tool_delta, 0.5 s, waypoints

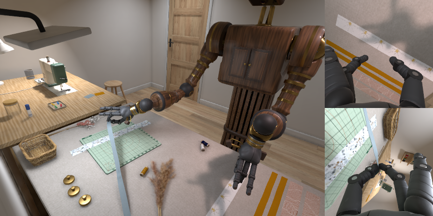R -288 546 894, -90 44 -3, -41 -86 -29, 0, tips 0 -9 146, 23 85 142, 0 6 149, -23 86 142. L 317 559 519, -26 96 -12, 29 20 94, 51, tips 0 35 145, 23 -101 131, 0 -33 146, -23 -103 129. Camera 687, 1 46 89, 100 -3 0

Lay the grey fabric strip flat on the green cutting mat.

R438426545510501500501t500512495i500500500m500477488r500500500 L467550545484484539501t500501500i500498498m500500500r500500500
